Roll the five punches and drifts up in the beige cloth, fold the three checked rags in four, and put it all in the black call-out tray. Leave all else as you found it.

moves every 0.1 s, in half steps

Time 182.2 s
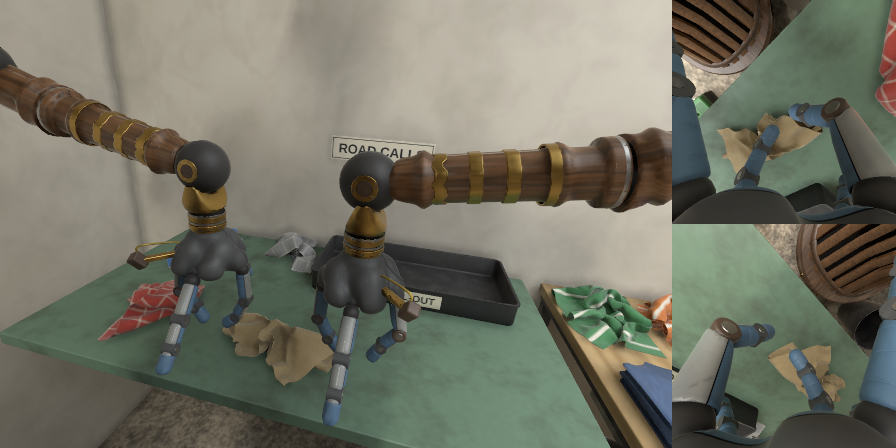C522 R512601358500600500403500525033t500471679i645500658m500524680r356500659e607508323 L449604376500600499402500518026t500523679i645500658m500477679r354500657e350503395

R499504490t500505497i498500502m500489495r500500499 L546518493502506500500
R499504490t500502500i501500500m500499500r498500498 L546520495502508498500
R501504490t500504499i499500500m500496498r498500498 L542520496500508498500
R500502492t500511495i497500503m500488493r500500499 L532514496500506498500
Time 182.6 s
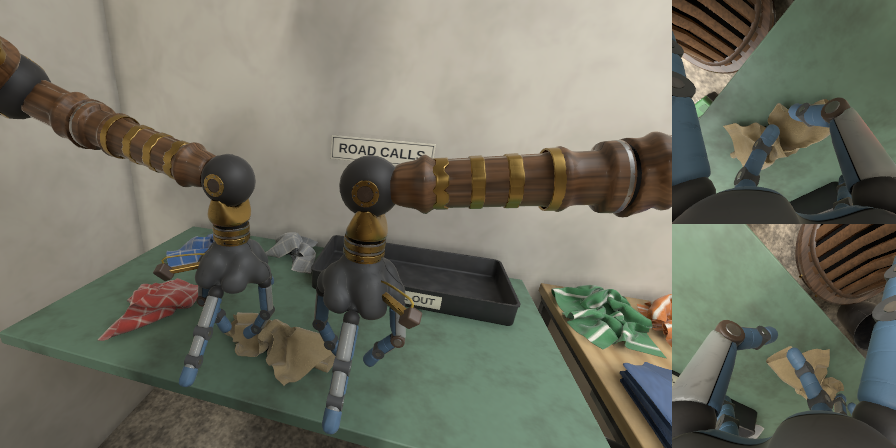C522 R512603356500600500403500525023t500476678i644500659m500519677r357500661e607508322 L459609376500600499403500523026t500523679i645500658m500477679r354500657e361508398

R498502494t500501500i500500499m500504501r497500497 L522510495500504500500
R498500494t500499502i505500496m500506503r495500496 L510504499
Ri504500496r492500493 L502500498
Rr495500496 L498498498502502498500
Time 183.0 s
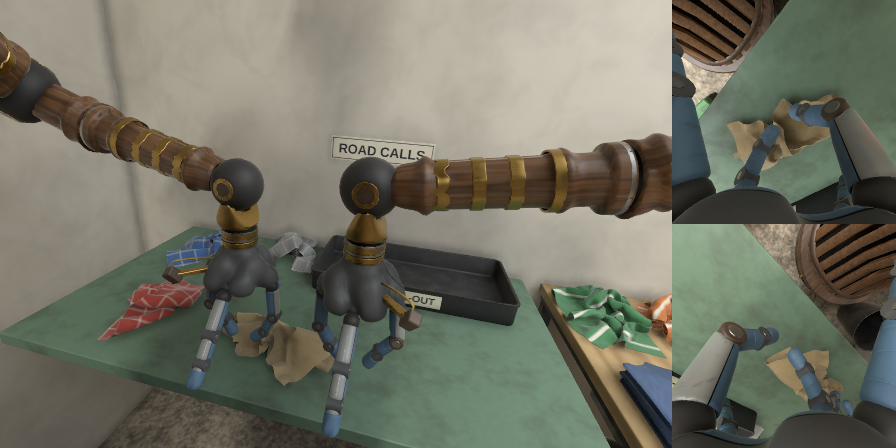C522 R512603355500600500403500525025t500477679i646500657m500522679r354500658e607508322 L461610375500600500403500525026t500523679i645500658m500477679r354500657e364509398

hold
L498500498500500500500
hold
hold
